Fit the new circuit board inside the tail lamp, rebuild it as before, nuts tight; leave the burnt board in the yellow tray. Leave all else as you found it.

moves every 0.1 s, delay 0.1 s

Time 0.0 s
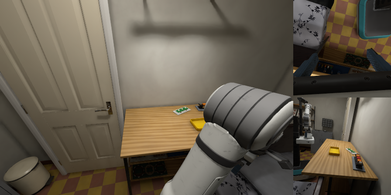C527 R616633319501600501411501454110e541528285 E472527

hold
R500498500
R500493500e500493500
R500486500e501485500
R500480500e500479500
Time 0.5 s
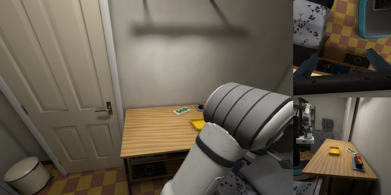C527 R616632319501600501411501454110e541529285 E472527

R500475500e499478499
R500473500e498478499
R500477500e499479500
R500480500e500480500
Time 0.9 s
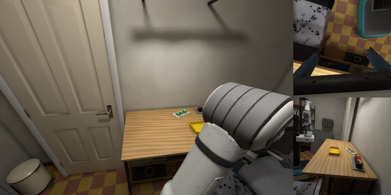C527 R616631319501600501411501454110e541529285 E472527

R500480500e500480500
R500480500e500480500
R500480500e500480500
R500480500e500480500
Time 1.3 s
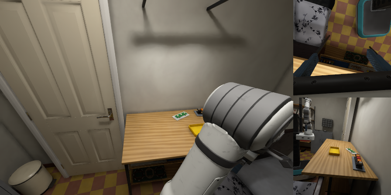C527 R616631319501600501411501454110e541529285 E472527

R500480500e500480500
R499481500e500480500
R500481500e500480500
R500483500e502480501
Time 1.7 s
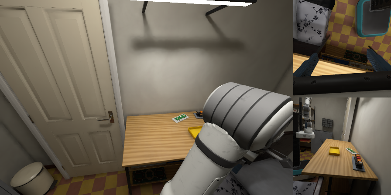C527 R616631319501600501411501454110e541529285 E472527

R500488500e503483501
hold
hold
hold
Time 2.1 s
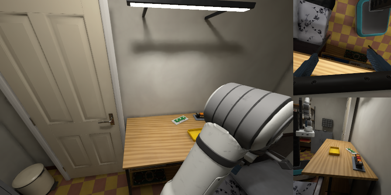C527 R616633319501600501411501454110e542528285 E472527

hold
hold
R496501511500503500466
R491502524499506500500
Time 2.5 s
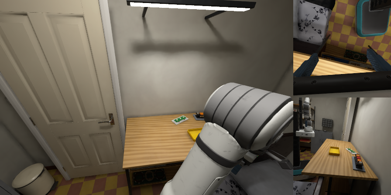C527 R615633319501600501411501455110e541528285 E472527

R486504538499509501500
R483506548500512500500
R481507554500514500500
R480506556500514500500
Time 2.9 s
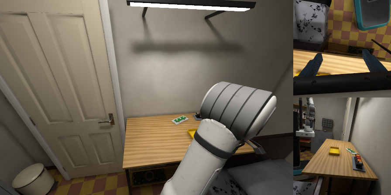C527 R609635337500600500405500469086e542529291 E472527

R480506557500514500500
R480507558501514500500
R479507558501515500500
R479507558501515500500
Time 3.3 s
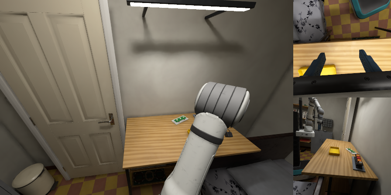C527 R601638362500600500401500490076e544533302 E472527

R480507558500514500500
R480507558500514500500
R480507558501515500500
R479506558501515500500
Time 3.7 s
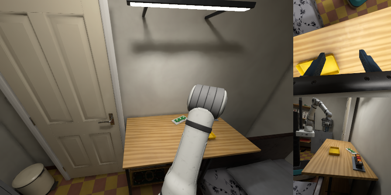C527 R592641387500600499401500512076e545539317 E472527

R480506558501515500500
R480507558501514500500
R480507558501514500500
R480507557500514499500
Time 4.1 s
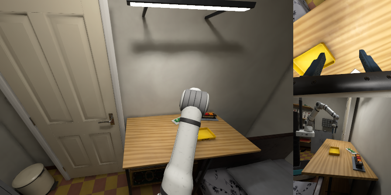C527 R583644412500600500406500533076e545550333 E472527

R481507554500514499500
R483506549501513500500
R487504538501510500500
R491503526501507500500
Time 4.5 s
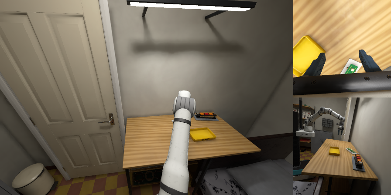C527 R575647434500600499414500551076e544565348 E472527

R495502513
hold
R500499500
hold
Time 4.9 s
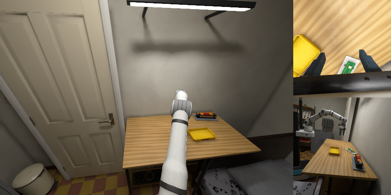C527 R574647440500600500416500555076e543571354 E472527

hold
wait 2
R499500500 B500500499
R499500500
B501500497
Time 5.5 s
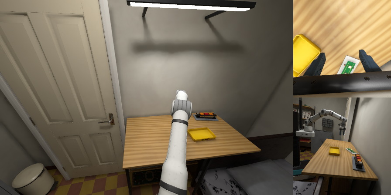C527 R574647440500600500416500555076e543571354 E472527

R500499499 B501500496
B501500495
R500500499 B501500493
R500500499 B501500491
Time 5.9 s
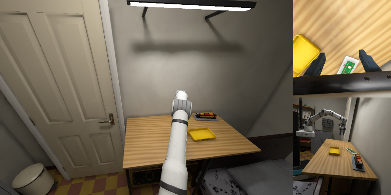C527 R573647440500600500416500555076e543571353 E472527

R500499498 B502500490
R498498498500499500500 B502499489
R496499500 B502499489
R496500500500499500500 B502499488
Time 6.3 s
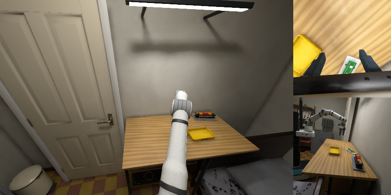C527 R573647439500600500416500554076e543570353 E472527

R496500500500499500500 B502499487
R494500500500499500500 B502498486
R493500500500499500500 B503498486
R492500501500498500500 B503498486
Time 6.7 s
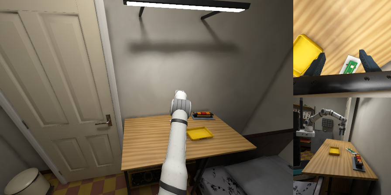C527 R571647439500600500415500553076e541570353 E472527

R491500501500498500500 B503497486
R491500500500498500500 B503497485
R490500500500498500500 B503497485
R489500500500498500500 B503496484
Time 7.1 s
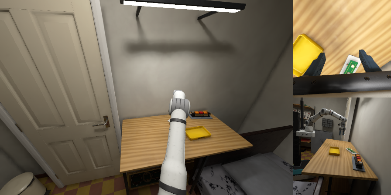C527 R567647440500600500414500551076e540569353 E472527

R490500500500498500500 B503496483
R490500500500498500500 B503496483
R487500501500498500500 B503495484
R486499501500497500500 B504495483
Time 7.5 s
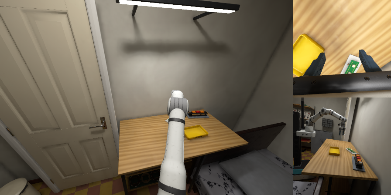C527 R562647440500600500412500548076e537568353 E472527

R486500500500497500500 B503494483
R487501500500498500500 B503494483
R486500499500498501500 B503494482
R485500499500497501500 B503493482
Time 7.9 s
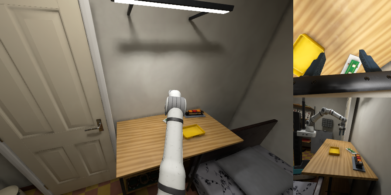C527 R556647440500600500411500545076e534566353 E472527

R485500499500497500500 B503493481
R485499499500497500500 B503492480
R484500499500497500500 B503492480
R484500499500497500500 B503491480
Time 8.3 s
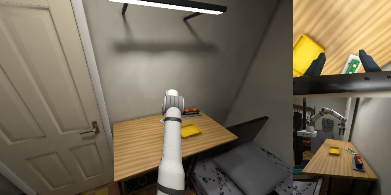C527 R550647440500600500409500541076e531564352 E472527

R483500499500497500500 B503490480
R482500498500496500500 B504490480
R482500497500496500500 B504489479
R482499498500497500500 B504489479
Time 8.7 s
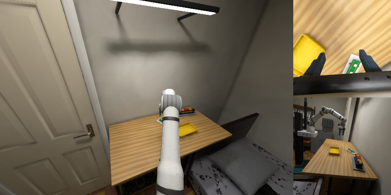C527 R542647439500600500407500536076e528563351 E472527

R480500498500497500500 B504488480
R480500497500496500500 B505488480
R479500497500496500500 B505487480
R479500496500496500500 B504487480
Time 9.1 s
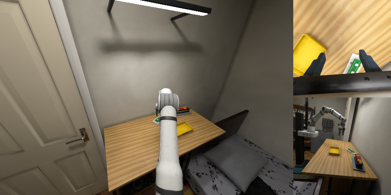C527 R534647438500600500405500531076e524561350 E472527

R479500495500496500500 B504486480
R479500495500496500500 B504485479
R480500496500496500500 B505484479
R480500495500496500500 B505484478
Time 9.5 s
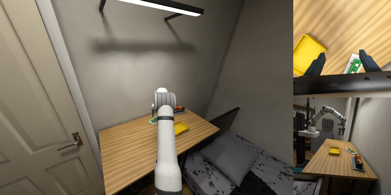C527 R525647437500600500403500525076e519558349 E472527

R481500494500496501500 B506483477
R479500493499496501500 B506482478
R478500493499496500500 B506482479
R476500493500495500500 B506481479
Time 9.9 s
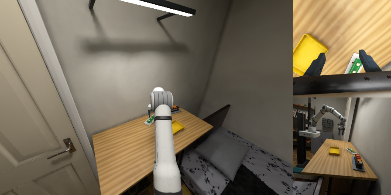C527 R516647434500600500402500520076e515556347 E472527

R477499492501495500500 B507480477
R479500492500496500500 B508480478
R478500492499496500500 B508479478
R477500491500495500500 B508479478
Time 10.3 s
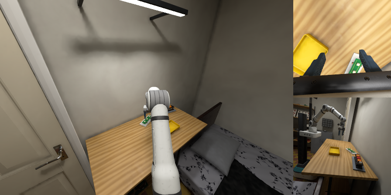C527 R506647431500600500401500513076e511554345 E472527

R477500490500495500500 B508478478
R478500490500495500500 B508477476
R480500490500496500500 B509476475
R481500489500496500500 B510476475
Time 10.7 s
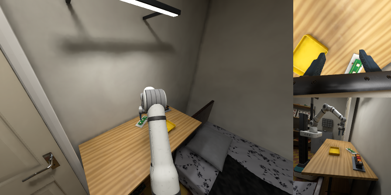C527 R496647427500600500400500505076e506552342 E472527

R479500489500495500500 B511475476
R476499487500495500500 B512474477
R476500487500495501500 B512474479
R475500486500495501500 B512473481
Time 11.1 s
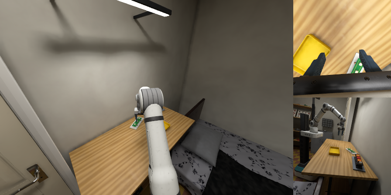C527 R487647422501600500400501499076e502550339 E472527

R474500485500495500500 B512473480
R476500485500495500500 B511472479
R479500485499495500500 B512471480
R479500485499495500500 B512471479
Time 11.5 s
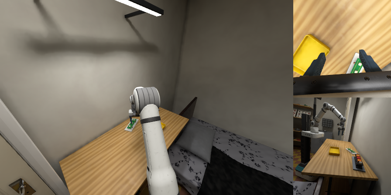C527 R476647416500600501400500491076e498547335 E472527

R479500485500495500500 B512470480
R478500484500495500500 B511470482
R477500481500494500500 B511469483
R477500482500494500500 B511468483
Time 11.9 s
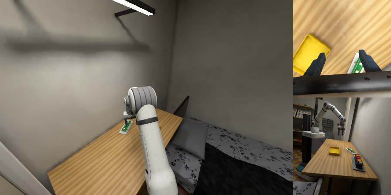C527 R467647409500600500401500483076e494546331 E472527

R480500483500495500500 B512467482
R481500482500495500500 B511467482
R481500481500495500500 B511467483
R481499481500495501500 B511466482
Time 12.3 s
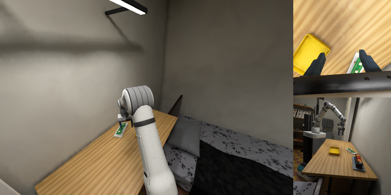C527 R457647401500600500403501475076e490543327 E472527

R482500482499495501500 B511465482
R483500481499495500500 B510465483
R481500479500495500500 B510464484
R482500479500495500500 B510463483
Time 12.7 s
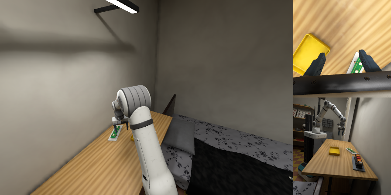C527 R449647393500600500405500468076e487542323 E472527

R483500480500495500500 B509463484
R484500480500495500500 B509463484
R484499479500495500500 B509462484
R485500480500495500500 B509461484
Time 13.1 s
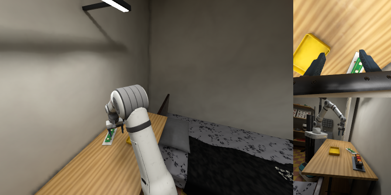C527 R441647384500600500408500461076e485540318 E472527

R485501479499495500500 B509461484
R486500478500496500500 B509460484
R486500479500496500500 B508460485
R486500478500495500500 B508459485
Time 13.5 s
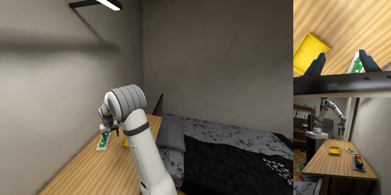C527 R435647375500600500411500455076e483538314 E472527

R487498477500495500500 B510459484
R489500480499496500500 B512460483
R488501481499496500500 B513462483
R486500478500496500500 B514463483
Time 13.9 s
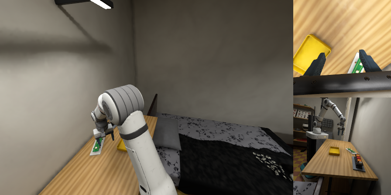C527 R429647366500600500414500448076e481537309 E472527

R486499476500496501500 B515464482
R487500478500496501500 B516466482
R486501479500495500500 B515468486
R485500473500495500500 B516469484
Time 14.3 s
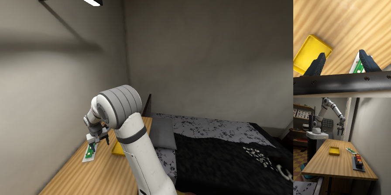C527 R423647356500600500418500443076e480536304 E472527

R487500477499496500500 B516470483
R487501480499496500500 B513473488
R485499472500495500500 B513474488
R487499473500495500500 B513474486
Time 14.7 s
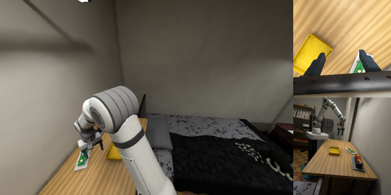C527 R417648346500600500422500438076e478535300 E472527

R490502483499496500500 B511476489
R489500477500496500500 B508477491
R489498472501496500500 B509477489
R492500480500496500500 B508478490
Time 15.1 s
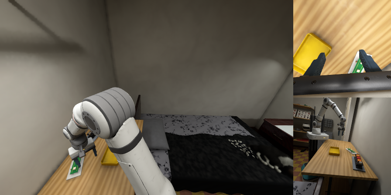C527 R411647336500600500426500433076e476535297 E472527

R493501484499496500500 B506479492
R493499478500496500500 B505479489
R494500481500497500500 B505479488
R496501485499497500500 B504479487
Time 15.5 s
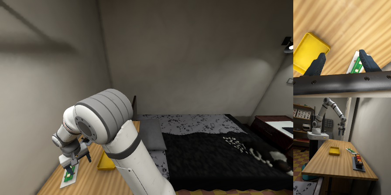C527 R408647327500600501430501428076e475534294 E472527

R497500484 B503479485
R497500484500498500500 B503479484
R497500486500497500500 B503479483
R498500487500497500500 B502479482
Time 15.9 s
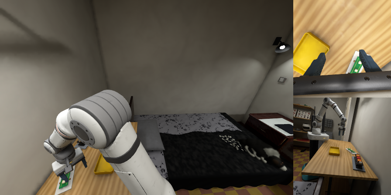C527 R406647320500600500433500426076e475534291 E472527

R498500486500498500500 B501479482
R498499485500498500500 B501478482
R498500487500497500500 B501478482
R498500487500497500500 B501478483
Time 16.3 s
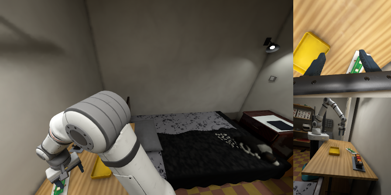C527 R405647314500600500436500423076e475534288 E472527

R497500485500497500500 B500477484
R497500485500497500500 B500477486
R498500484500497500500 B500477486
R498500486 B500477488
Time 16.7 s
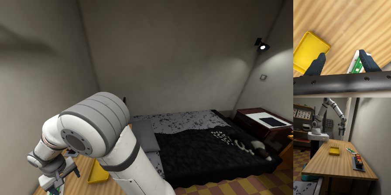C527 R404647307500600500439501420076e475533285 E472527

R498500487500498500500 B499477488
R499500487500497500500 B499476488
R499500489 B499476489
R499500490499498500500 B499476489
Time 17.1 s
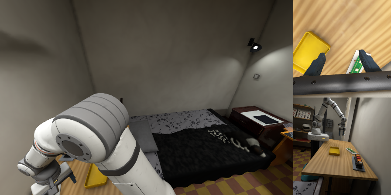C527 R403647301500600501442501418076e475533283 E472527

R499500490500498500500 B499476490
R499500490500498500500 B498476491
R499500491500498500500 B498476491
R500500491 B498475490
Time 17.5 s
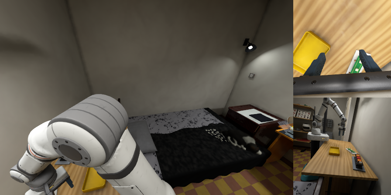C527 R403647297500600500445500417076e475533281 E472527

R500500493500499501500 B498475492
R499500493500498500500 B497475493
R499500492 B497475494
R500500493500499500500 B497475493
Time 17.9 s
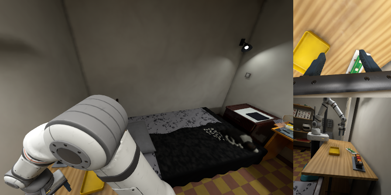C527 R402647293500600500447500415076e475533280 E472527

R500500496 B497475494
R500499496500499500500 B497475494
R500499495500499500500 B497475495
R500500496 B496474496
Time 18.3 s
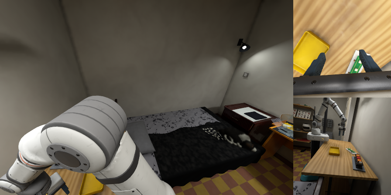C527 R402647291500600500448500415076e475533279 E472527

R501500497 B496474496
R501500497500499500500
R500500492500498500500
R500500462500493500500 B497474498
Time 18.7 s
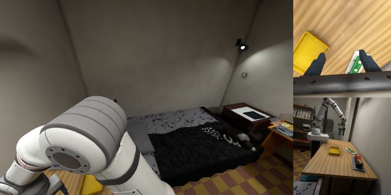C527 R402647290500600500449500414076e475532279 E472527

R501499458500493500500 B499474496
R503500475 B501474496
R504500488499499500500 B504474497
R504500484499498500500 B506475499
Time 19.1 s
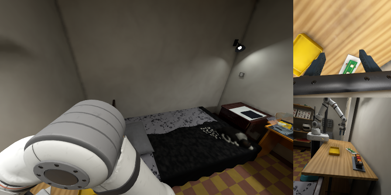C527 R402647277500600501455501411076e476532275 E472527

R504500478500497500500 B508475502
R505500475500497500500 B509475503
R507500476500497500500 B510475503
R507500477 B510475503
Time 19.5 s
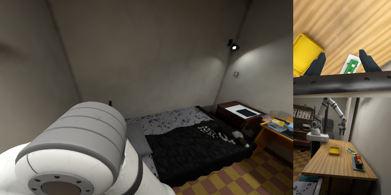C527 R404647268500600500458500409076e478531272 E472527

R506500477500498500500 B510475504
R505500480499498500500 B508475505
R505500483499498500500 B506475506
R505500485500498500500 B505475506
